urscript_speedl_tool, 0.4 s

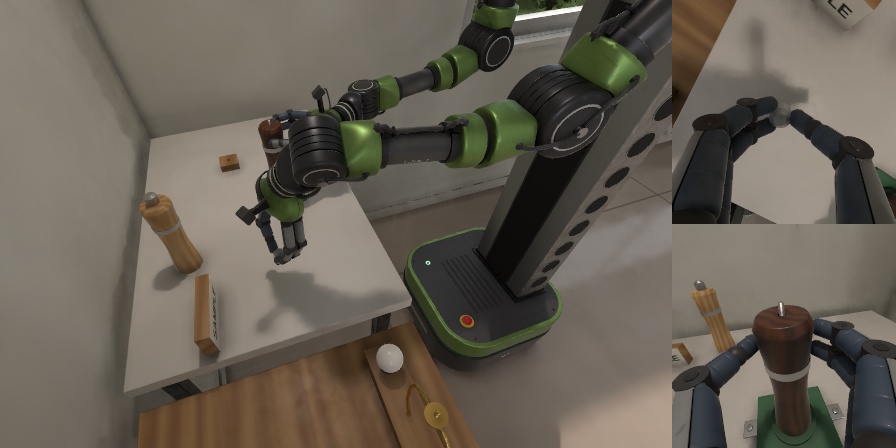R -151 399 655, -98 9 -18, -19 0 98, 46, tips 0 -31 145, 12 33 146, -12 31 146. L -123 473 382, -17 97 -18, -73 0 68, 10, tips 0 13 144, 12 -14 146, -12 -14 146. Base. Camera 564, -2 73 68, 100 3 0

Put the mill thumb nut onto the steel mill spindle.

speedl(in_tool([0.000, 0.001, 0.000, 0.00, 0.00, 0.00]), a=5) # right
rq_move(191) # right
set_thumb([0.000, 0.000, 0.000]) # right
set_index([0.000, 0.000, 0.000]) # right
set_middle([0.000, 0.000, 0.000]) # right
speedl(in_tool([-0.098, 0.149, -0.149, 0.02, 0.01, -0.05]), a=5) # left
rq_move(255) # left
set_thumb([0.000, 0.000, 0.000]) # left
set_index([0.000, 0.000, 0.000]) # left
set_middle([0.000, 0.000, 0.000]) # left
set_base([0.000, 0.000, 0.000])
